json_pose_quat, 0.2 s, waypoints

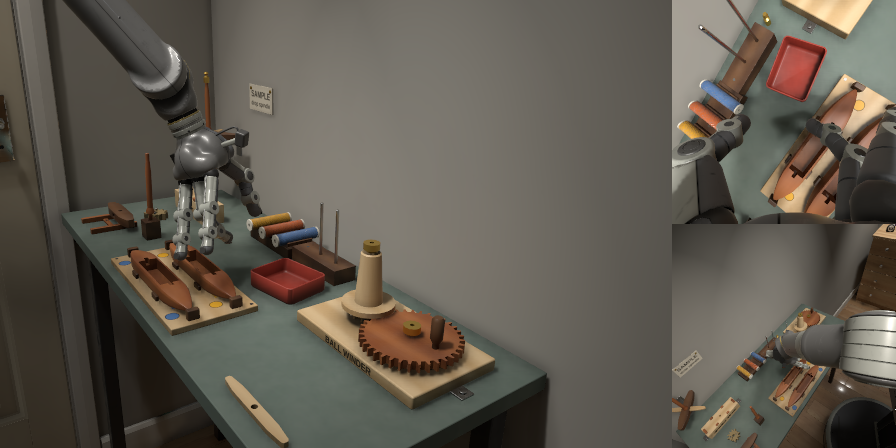R 583 -157 112, 21 -36 -91, -98 -9 -20, 76, tips 0 -58 176, 30 125 157, 0 41 178, -30 125 157. Camera -192 -753 454, 84 43 -34, 46 -89 3
{"arm": {"position": [0.583, -0.157, 0.112], "rotation": [0.057, 0.708, -0.674, 0.205], "gripper": 0.076, "thumb": [0.000, -0.058, 0.176], "index": [0.030, 0.125, 0.157], "middle": [0.000, 0.041, 0.178], "ring": [-0.030, 0.125, 0.157]}}

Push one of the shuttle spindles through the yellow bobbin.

{"arm": {"position": [0.593, -0.168, 0.116], "rotation": [0.067, 0.738, -0.622, 0.253], "gripper": 0.059, "thumb": [0.000, -0.048, 0.176], "middle": [0.000, 0.033, 0.178], "ring": [-0.030, 0.124, 0.158]}}
